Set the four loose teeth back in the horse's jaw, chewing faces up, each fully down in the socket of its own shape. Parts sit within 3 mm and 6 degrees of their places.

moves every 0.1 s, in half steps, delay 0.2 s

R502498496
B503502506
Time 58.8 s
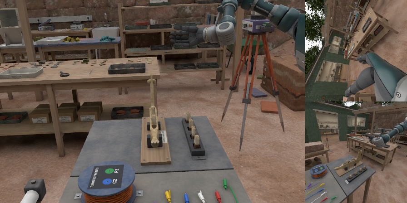C520 R523532547401484499494535594096t515488623i521606624m504606625r487607622l472604602e598496587

B509507521
B516513539
B521517551
B522518552
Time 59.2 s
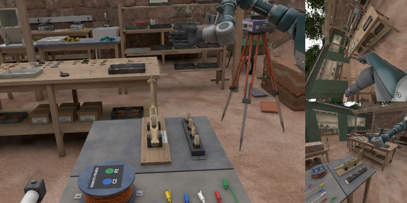C520 R519531538401484494489535593096t515488623i521606624m504606625r487607622l472604602e590497581

B518514542
B510508523
hold
hold
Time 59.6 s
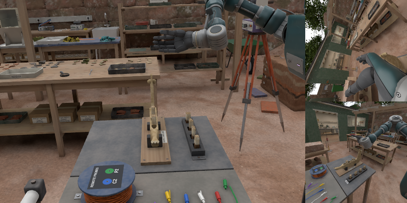C520 R505532513403485482477535591096t515488623i521606624m504606625r487607622l472604602e573496567

R505498504
hold
hold
hold
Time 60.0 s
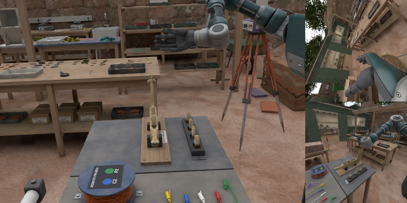C520 R508532516403484482478535591096t515488623i521606624m504606625r487607622l472604602e574496567

hold
hold
hold
hold
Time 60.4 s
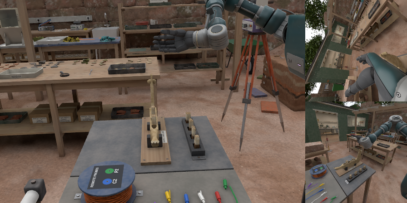C520 R507532515403485482478535591096t515488623i521606624m504606625r487607622l472604602e574496567

hold
Ri499500500m500490500r500497501
Ri497500500m500466493r500476499l501488505
Ri495500500m501446471r501442481l505457504
Ri495500500m502453457r502442455l507438480
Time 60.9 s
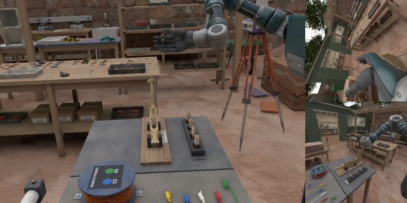C520 R507532515403485482478535591095t515488623i520606624m504591624r487598623l472601604e574496567

Rm501476463r503465451l505453456
Rl502481459
Rm501498493l500499478
Rm501499495r500500495l501500494
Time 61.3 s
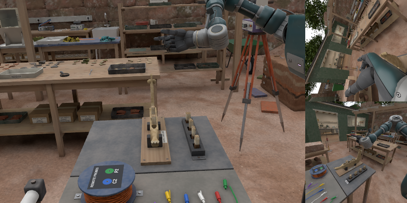C520 R507532515403485482478535591072t515488623i515605624m506544579r490539572l478538568e574496567

Rr500501496l501501497
Rm500500498l501500498
hold
Rt500502501i500494502l500500499
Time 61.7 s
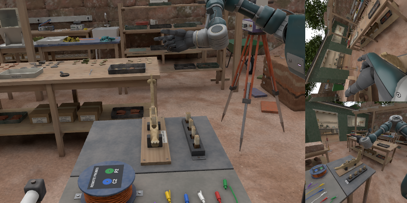C520 R507532515403485482478535591072t515488623i515605624m506543574r490540567l479539560e574496567

R507506496502504499500t500507502i500487502
R510516493504508495500t500512501i500484501e495494477
R518532488506516487500t500513501i500489500e491484451
R528548484507524481500i500491500e488482424
R536566479510534475500i500489500e477506417
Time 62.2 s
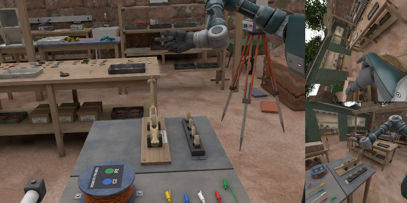C520 R508534515402487486482534592055t515496625i515590626m506543574r490540566l479539559e573495562

R541578478509540470500t500504499i500489500e467534421
R541584478506542465500t500507499i500490500e471536416
R539582479505542463500t500509500e480530415
R541580478502544463500t500509500e481540424
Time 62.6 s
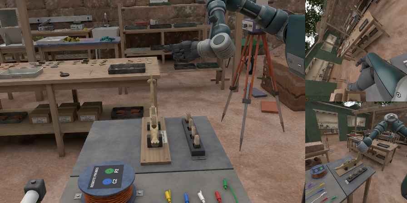C520 R515550512401507510512529595040t515506625i515577626m506543574r490540566l479539559e568499545

R539582479499544462500t500510500e481548436
R536580481494544461500t500500499i500497499e485548445
R534578482489544462500t500504499i500493498m500500498r500500498l500500499e487550456
R532576483485544462500t500503500i500501500m500501500r500500499l500500501e487554470
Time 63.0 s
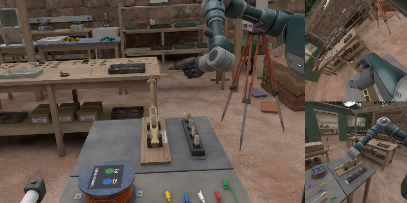C520 R523568509414532539547520586026t515517625i515573626m506543574r490540566l479539559e564507530

R530574487483544463500i500499500l500500501e487558480
R527570490477544465500t500507499i500496499m500500499r500500499l500500499e487558494
R523566492474546467500t500501500i500501500m500500501r500500501l501500500
R520562494470546469500i500504501m500500501l501500500
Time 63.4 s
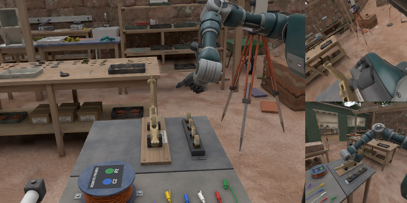C520 R530585507442557558576511564022t515520624i515570625m506544574r490540565l479539560e562519526

R518558498465544473500l500500501e487568538
R516550502463544477500e490564554
R513544506462544482500e495538554
R509532506465540487500e498518547
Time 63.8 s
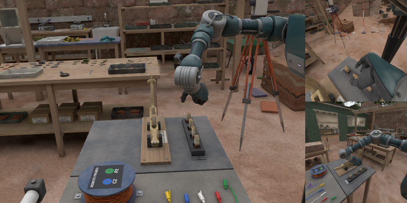C520 R535598505476579556594504535022t515521624i515572626m506544574r490540566l479539560e559532533

R506522506470532494500e499514549
R502512503476522497500e501510538
R502508503484514498500e500508526
R502502499493508500500
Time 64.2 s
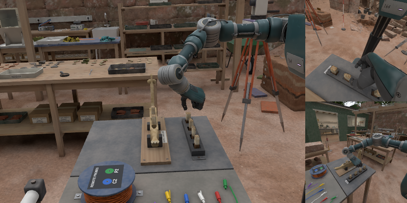C520 R537605506496592539600501508023t515521624i515573626m506544574r490540566l479539560e559535543

hold
hold
hold
hold
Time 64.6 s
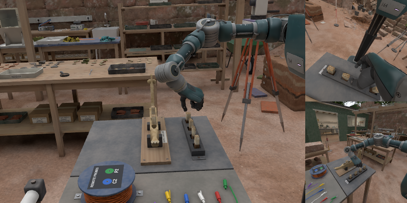C520 R537606506499594534600500503023t515521624i515573626m506544574r490540566l479539560e559535545

hold
hold
R505498497
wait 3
R503506501
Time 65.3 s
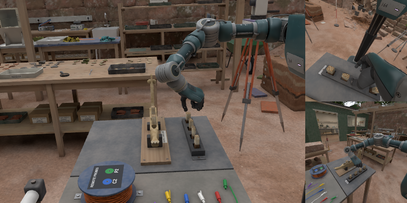C520 R538606506499594534600500503023t515521624i515573626m506544574r490540566l479539560e559535545

R504516502499500498500
R504530507
R506540508t500504500i500497500
R505546511500502500500t500506500i500495500
R505546511i500495500
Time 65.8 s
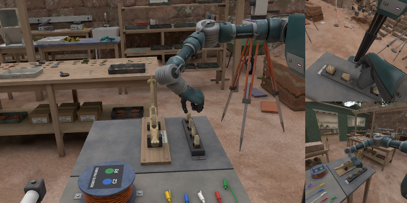C520 R538610507500594534600499503022t515521624i515573626m506544574r490540566l479539560e559538545

R504542509t500505500i500494500
R504538509499500498500t500504500i500494500
R503526508t500504500i500494500
R503516505t499504500i500494500
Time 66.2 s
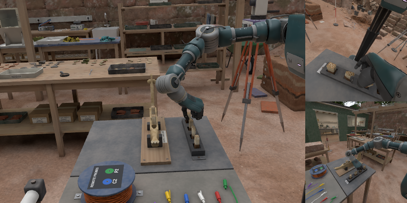C520 R538620510500594534600499502012t515528624i515566626m506544574r490540566l479539560e559544546

R503506501t500504500i501494500
Rt500501500i500498500
Rt501505499i501494498m500500499r500500499l500500499
Rt501510497i501490496m500500497r500500497l501500497
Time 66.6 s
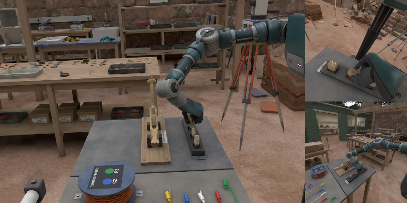C520 R538623511501594533600498502007t515530625i516560626m506544574r490540566l479539560e559545546

Rt501512496i502489496
Rm500500497r500500497l501501497
Rm500500497r500500497l501500497
Rm500500497r500500497l500500498
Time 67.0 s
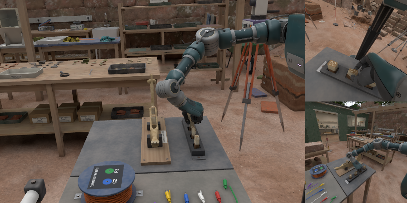C520 R538623511501594533600498502005t515531624i516559625m507544572r490540563l479539557e559545546

Rm500500497r500500497l500500498
hold
Rm500500497r500501497l500501498
R502488499
